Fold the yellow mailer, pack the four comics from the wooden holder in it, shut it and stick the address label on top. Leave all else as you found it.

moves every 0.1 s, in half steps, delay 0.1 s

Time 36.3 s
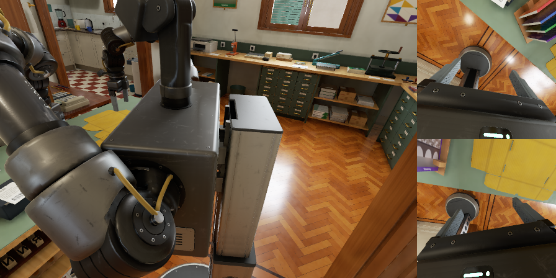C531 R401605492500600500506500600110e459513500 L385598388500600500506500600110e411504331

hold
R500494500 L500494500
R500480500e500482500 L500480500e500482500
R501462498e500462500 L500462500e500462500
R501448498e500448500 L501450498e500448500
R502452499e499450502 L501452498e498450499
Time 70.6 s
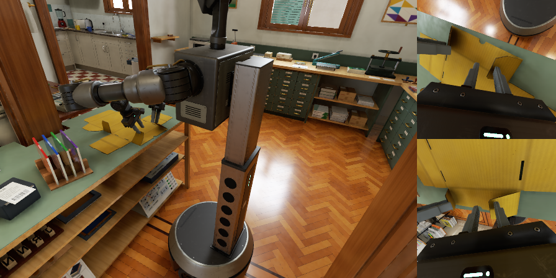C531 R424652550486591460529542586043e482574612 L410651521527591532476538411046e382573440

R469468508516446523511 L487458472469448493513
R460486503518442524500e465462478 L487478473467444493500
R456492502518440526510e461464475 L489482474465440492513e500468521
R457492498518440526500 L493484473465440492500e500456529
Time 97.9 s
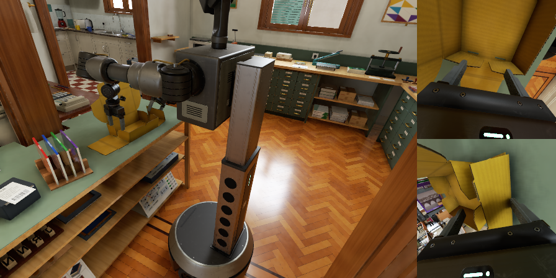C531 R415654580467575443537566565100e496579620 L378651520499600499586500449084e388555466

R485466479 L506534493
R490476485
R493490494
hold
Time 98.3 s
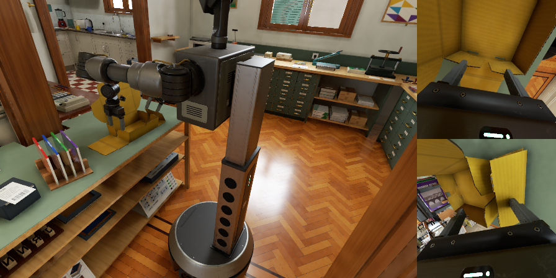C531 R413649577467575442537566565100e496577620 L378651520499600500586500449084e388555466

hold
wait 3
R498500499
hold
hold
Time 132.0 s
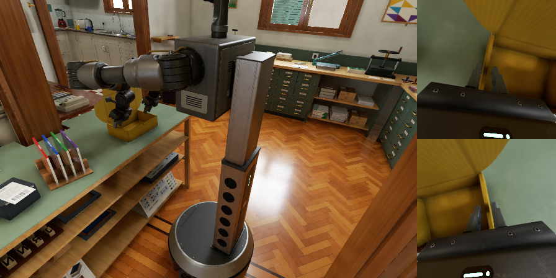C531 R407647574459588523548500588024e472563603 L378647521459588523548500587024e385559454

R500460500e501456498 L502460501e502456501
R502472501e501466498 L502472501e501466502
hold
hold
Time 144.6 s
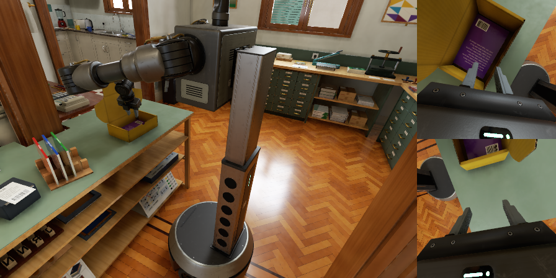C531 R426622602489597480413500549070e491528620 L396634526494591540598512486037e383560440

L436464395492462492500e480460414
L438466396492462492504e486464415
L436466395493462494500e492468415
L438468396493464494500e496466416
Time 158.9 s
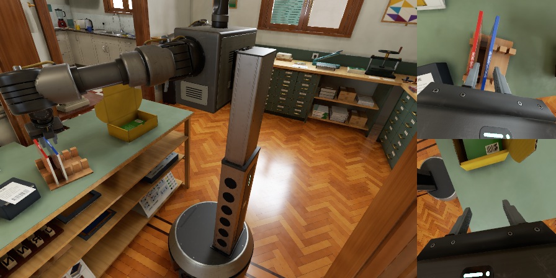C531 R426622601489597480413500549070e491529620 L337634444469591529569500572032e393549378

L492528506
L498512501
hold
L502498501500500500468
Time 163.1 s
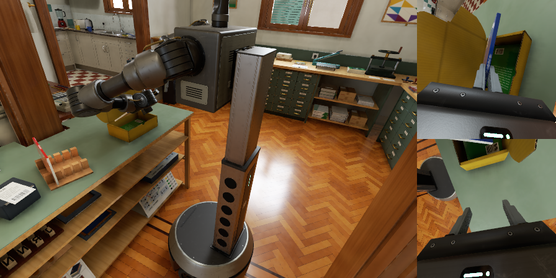C531 R426622602489597480413500549070e491529620 L407627540456553572552581472008e390579437

L465584513507500512500
L463588515506500514500e524536527
L472574513506500510500e523532521
L481562509
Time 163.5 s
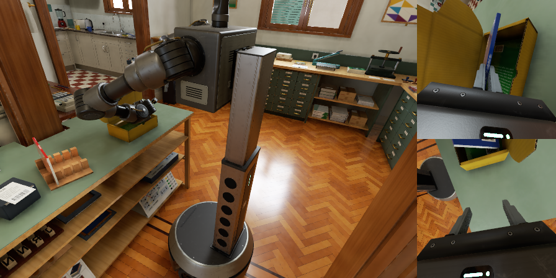C531 R426622601489597480413500549070e491529620 L401642542453548574546585475008e394585442

L490542506501500502521
L496522501
hold
hold
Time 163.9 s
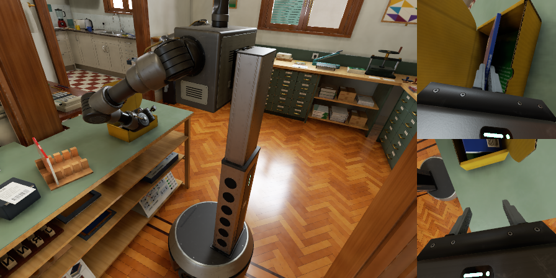C531 R426622601489597480413500549070e491529620 L399649543452546575545586476023e396588443

hold
hold
L502502501496500493503
L502508501489500480500
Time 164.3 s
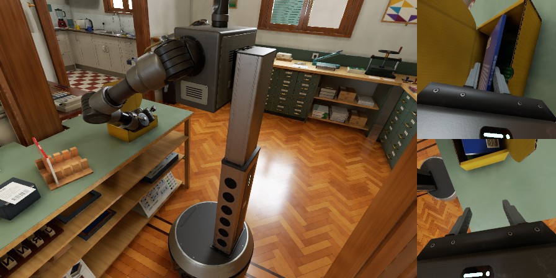C531 R426622601489597480413500549070e491529620 L399649544453547574546585475032e396588443

L502512499482500468500
L505512495479500463500
L505510495479502463500e486482490
L506510493479502463500e489480503
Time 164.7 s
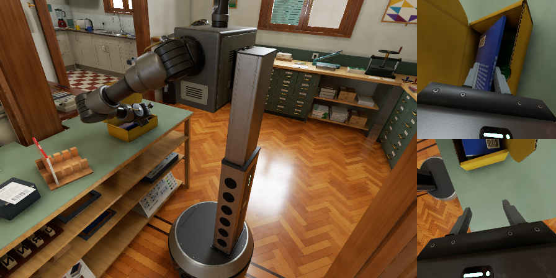C531 R426622601489597480413500549070e491529620 L400651543465564568562570466032e394585439

L505508495479500463500
L505508495477500463500
L507510496477500463500
L505510495478500461500
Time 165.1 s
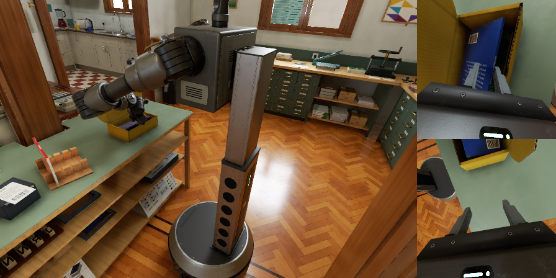C531 R426622601489597480413500549070e491529620 L401653542482579559576549458032e392581443

L507512496479500463500
L505510497479500463500
L505510497483500470500
L502504499490500483500
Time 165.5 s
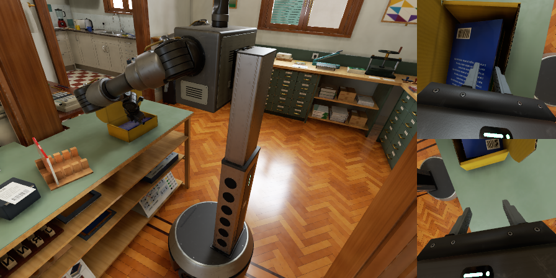C531 R426622601489597480413500549070e491529620 L402655542501588548585524453032e392579449

hold
hold
L505456495499490498500
L511416489495478496500e479458500
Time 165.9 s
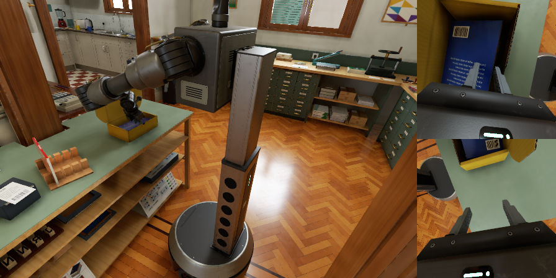C531 R426622601489597480413500549070e491529620 L403654541504589546586520454032e392578449

L508394479493470494500e472444496
L498408464493468494503e474448489
L476430444493468494500e475458464
L457450424493470494504e474464443
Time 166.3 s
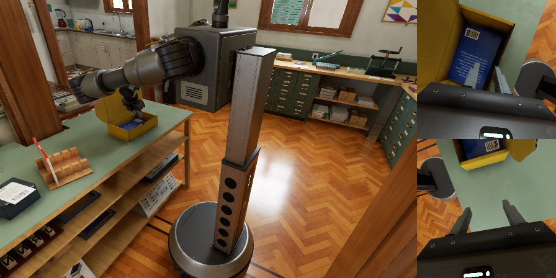C531 R427622602489597480413500549070e491529620 L402636536498590543595516472035e387568447

L443468407494470492500
L436472401494470492500
L437474399493468494500
L436474401493468494503
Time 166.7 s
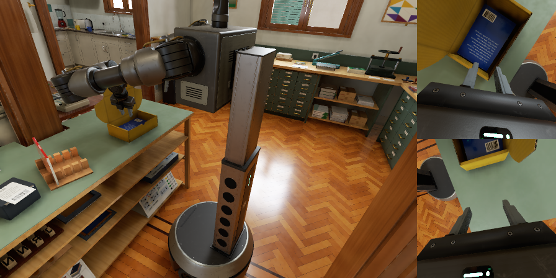C531 R426622601489597480413500549070e491529620 L391630518494592539599511490036e383563432

L438476402493470494500e488458418
L438476402493470494500e489448418
L436476401493470494500e494450417
L437476399493470494504e501464421
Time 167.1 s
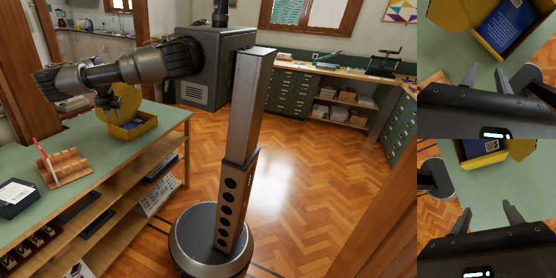C531 R426622601489597480413500549070e491529620 L379626499490594534599507510039e381555416

L437476399494470492500e503456420
L437474399493470494500e506452425
L437476399493468494500e510454428
L438478400493468494500
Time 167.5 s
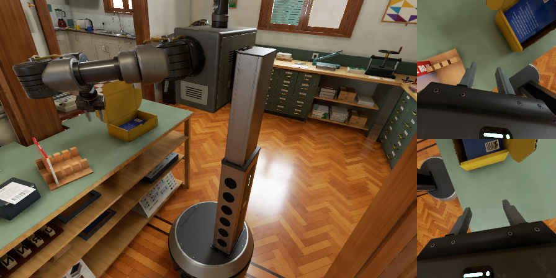C531 R426622601489597480413500549070e491529620 L367621480488595528596504529043e382547402

L438486400493470494500
L437490397493470494500
L440496396493470494500
L440498396493468494500
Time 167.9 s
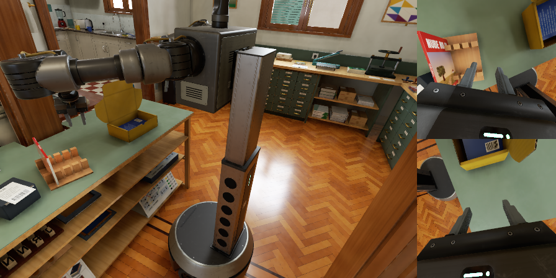C531 R426622601489597480413500549070e491529620 L356619461487597521588501548043e386544391

L441500397495468495500e516486459
L440500394493468494500e514474464
L442500395493470494500e512474470
L444500402493472494500
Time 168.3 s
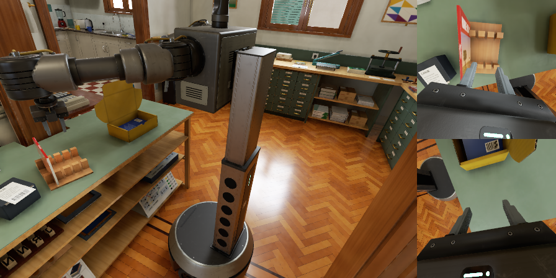C531 R426622601489597480413500549070e491529620 L345619442487598515576500564043e389541384

L460500429497478497500
L476500460
L492500485498496499500
hold
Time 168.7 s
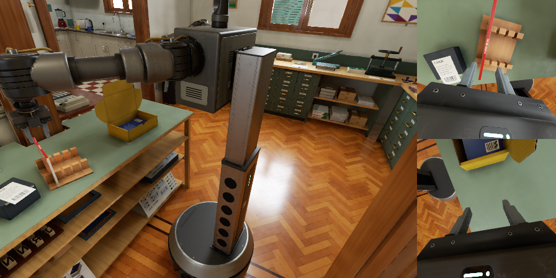C531 R426622601489597480413500549070e491529620 L339619432488598513570500572043e390540381

hold
hold
hold
L488518507509500511495
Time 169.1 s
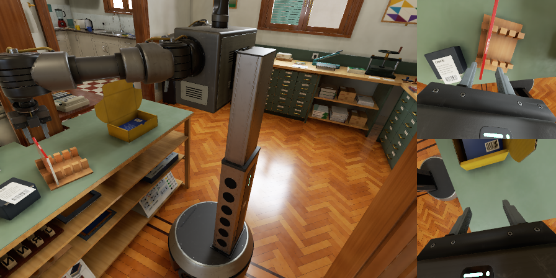C531 R426622601489597480413500549070e491529620 L339619432488599512570500572043e389540382

L477534516519500520489
L470548519524498525500
L470546519523500523491
L473548515517500519500
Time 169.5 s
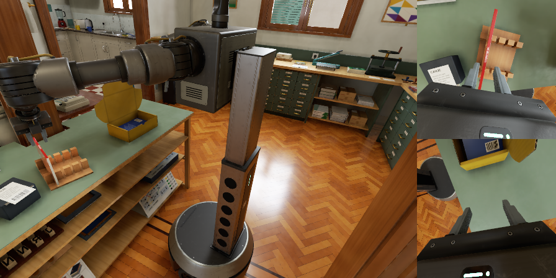C531 R426622601489597480413500549070e491529620 L334626435475594524569500572030e393545376

L477548516513500514500
L481552516
L486550515
L493536510501500502500
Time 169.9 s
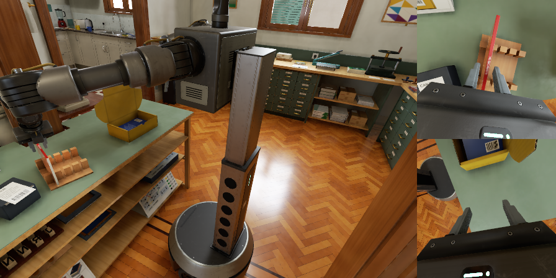C531 R426622601489597480413500549070e491529620 L330636438470591529569500572030e393551378

L497516503
hold
L501498498500500500470
hold
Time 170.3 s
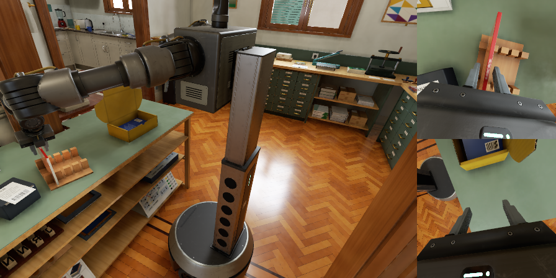C531 R426622601489597480413500549070e491529620 L330638438469591529569500572030e393552378

hold
hold
hold
hold
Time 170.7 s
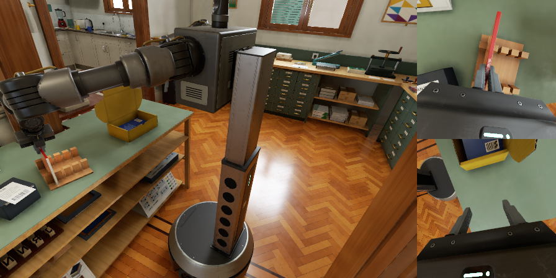C531 R426622601489597480413500549070e491529620 L330638438469591529569500572008e393552378

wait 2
L503452503
L507408506501504504500e506458479
L519382520499510510500e510446472
L538398533498518516500
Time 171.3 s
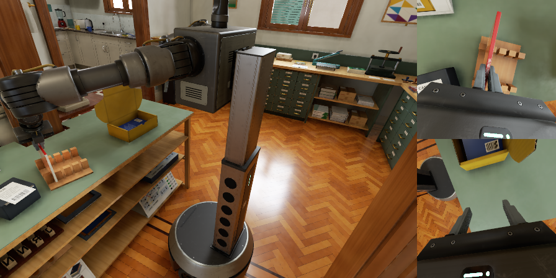C531 R426622601489597480413500549070e491529620 L330628439468590529570501571008e394546375

L559430556498526522500
L573462572497532526500
L585490582497534526500
L592502588496534528500
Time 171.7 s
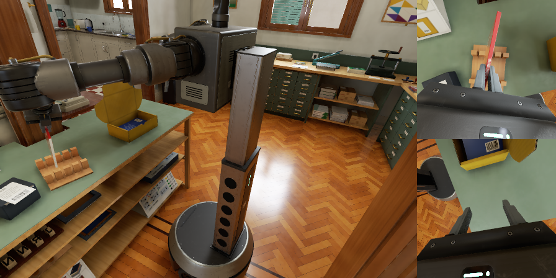C531 R427622601489597480413500549070e491529620 L342616449461586533580514558008e395544372

L594508588496534528500e489518518
L598510589496534528500e483520531
L596508589496534528500
L598508589496534528500
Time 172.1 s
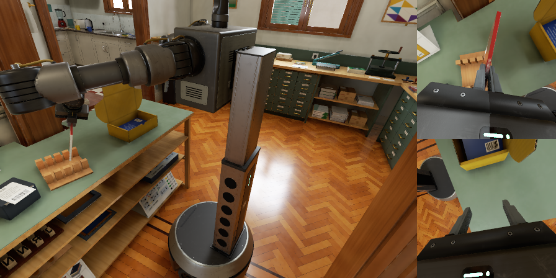C531 R426622601489597480413500549070e491529620 L359618466453579540587531539008e393548377

L596510589496534528500
L593508590496534528500
L588508595496534528500
L582510600496534528500e485564583
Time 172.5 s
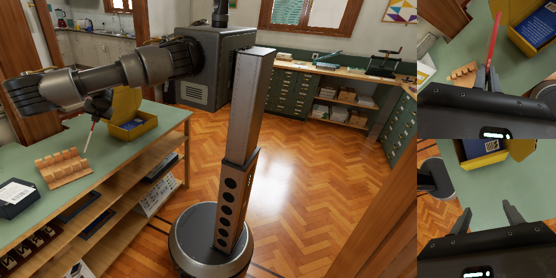C531 R426622601489597480413500549070e491529620 L377619483449571549586548519008e388558390

L574514608496534528500e495578579
L566516614496534530500e512598568
L558516614496532528500e530610558
L553514610496532528500
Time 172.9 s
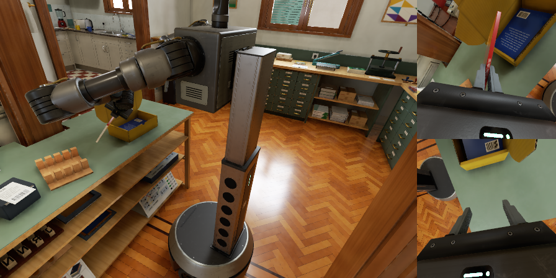C531 R426622602489597480413500549070e491529620 L390623503449563558577563499008e389574404

L553512610498532529500
L551512614498532529500
L552514618498532531500e516544616
L552514620498532531500e510522621
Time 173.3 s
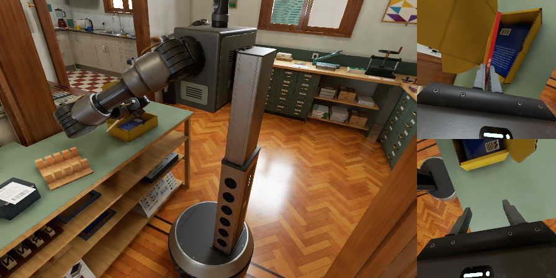C531 R426622601489597480413500549070e491529620 L400626524451556567564575483008e395588420

L541510592497526524500
L524504554500516515500
L507500519
L501498504501502502500
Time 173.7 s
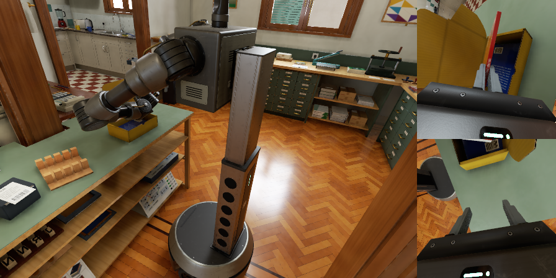C531 R426622602489597480413500549070e491529620 L408628539455551573550582473008e396590433

L498498499
hold
hold
L483534508504500507500
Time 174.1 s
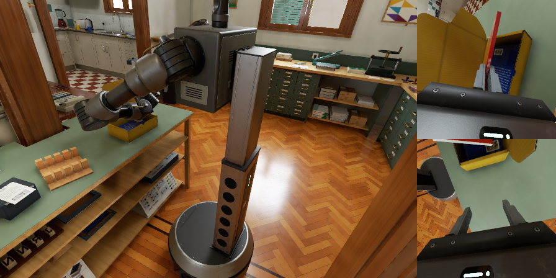C531 R426622601489597480413500549070e491529620 L407628539455551573549583473008e396590433

L467566514507500512500
L460586516506500514500
L465574515506500510500
L476562510
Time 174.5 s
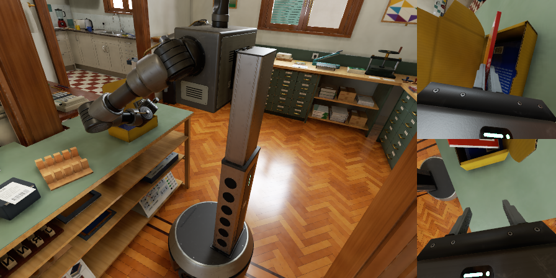C531 R426622601489597480413500549070e491529620 L402639542452545575544587476008e400595435

L486548506501500502521
L495530503
hold
hold
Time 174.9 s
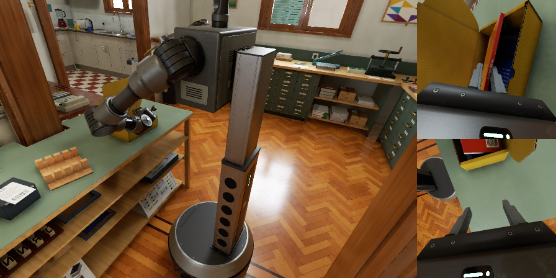C531 R427622601489597480413500549070e491529620 L399647543451544575542588477029e402598436

L500500500499500498503e493492502
L502506501494500486500
L502512499485500473500
L503514497481500464500
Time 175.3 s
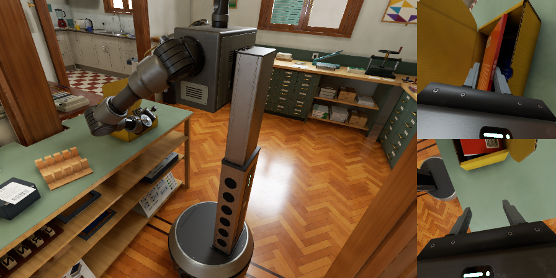C531 R426622601489597480413500549070e491529620 L400648543453548574547585475032e400596435

L503510497480502461500
L505510495478500461500
L505510495478500461500
L507510496478500461500e490482528
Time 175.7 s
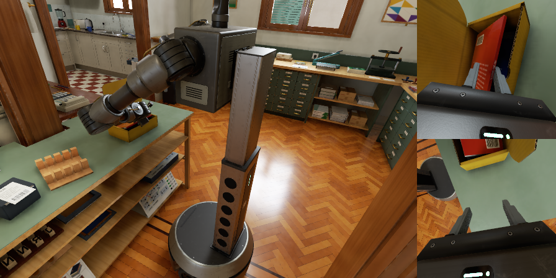C531 R426622601489597480413500549070e491529620 L401651543467567567565567465032e398593435

L505508495478500461500
L505508495478500461500
L505508495476500460500
L505510495476500460500
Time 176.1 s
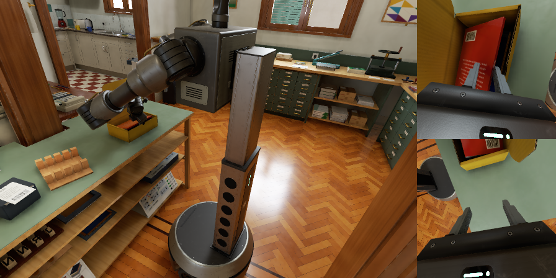C531 R426622601489597480413500549070e491529620 L402653542486581557579544457032e397589441

L505508497479500463500
L505506497486500475500
L502500501493500488500
L502500499
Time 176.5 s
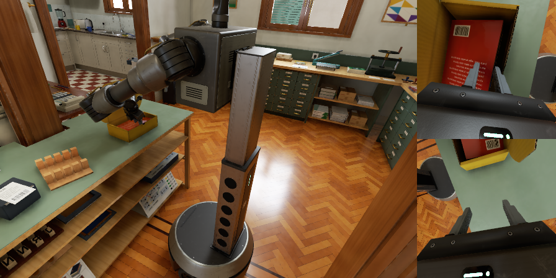C531 R426622602489597480413500549070e491529620 L402654541503588547586522453032e396586448

hold
hold
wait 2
L499502502
hold
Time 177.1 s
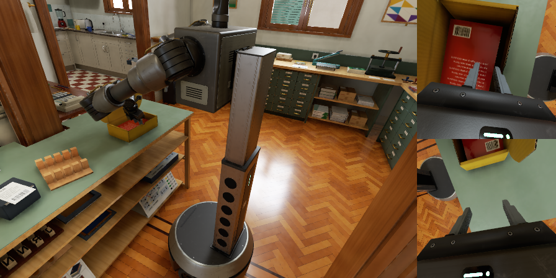C531 R426622601489597480413500549070e491529620 L403654541504589546586521453032e396586448

hold
hold
R496494493506478502500 L507454496
R492488485513454506496 L513412491499502502500
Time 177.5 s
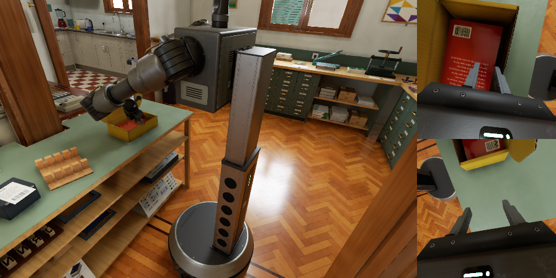C531 R426622601489598481411499546070e491529620 L403653541504589546586520453032e396586448

R487482478516438509500 L510384486499508504500
R487480478516438511494 L504396478498516508500
R487482478516438509500 L488418470494532513500e463424498
R487482480516438509497 L473438463490548520500e459410491
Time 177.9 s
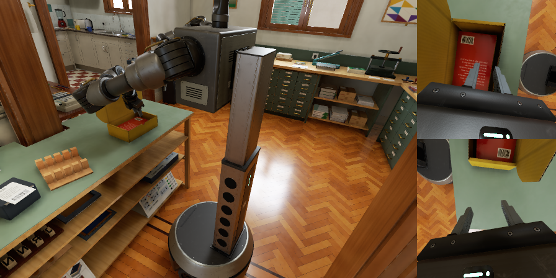C531 R424619597490599487401491507064e486524617 L404633538504589545580524445032e390575447

R487484480516438509500 L460454458487560525500e459398491
R487482480516438511500 L455460452488564528500e466402488
R486482477516438511500 L454464450488566528500e474416489
R487480478516438511496 L453464452488566528503e480422484
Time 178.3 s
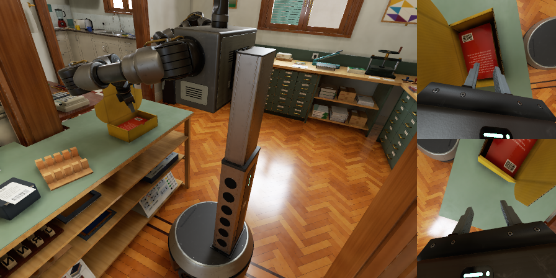C531 R421615593488599493407486466061e483518613 L396626530504593536547530417032e383557445

R487482478518438509500 L453464452486566527500e484426489
R485482479518438509500 L453464454486566527500e487426486
R485482479516438509500 L451464451488566530500e489430487
R485482479516438509495 L451464453488566530500e493432481
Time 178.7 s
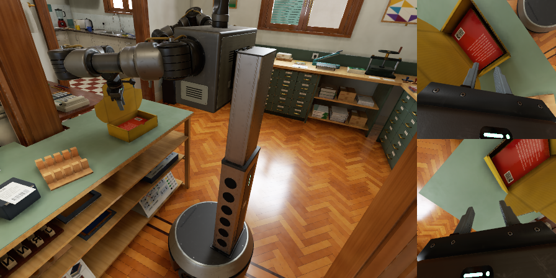C531 R419612589484599498429487431057e481513610 L387619521501596527502527404035e381544442

R485482479516438509500e496488493 L451464453488566530500e495436482
R484484481516440509500 L452464456488566528500e496444478
R481486484514438508500 L454464458488566528500
R478490490514438508496 L452468462488566528500
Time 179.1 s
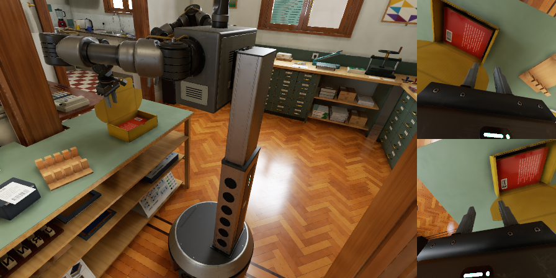C531 R416609586478598501463493407052e480511608 L378612512493597521457516411035e380533438

R474492497514438508500 L457472474491568526500
R470496502513438506500 L461482489492570523500
R469498506513436506500 L467490507495570519500
R469498508513436506495e492506498 L470496519495570517500
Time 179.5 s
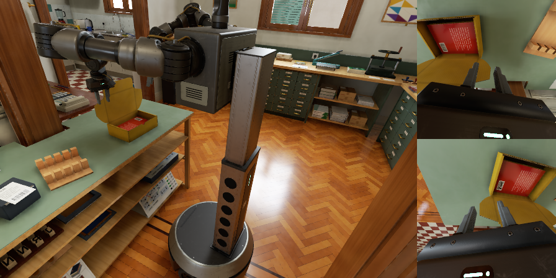C531 R410608586474597500503500400048e478510606 L371608509487597521421503438035e380528436

R470498510515438506500e492512500 L473498524495570517500
R468498510513438504500e495522505 L474498526497572518500
R469500508513436504500 L474498526498572516500
R469498506513436506496 L475498524498572516500
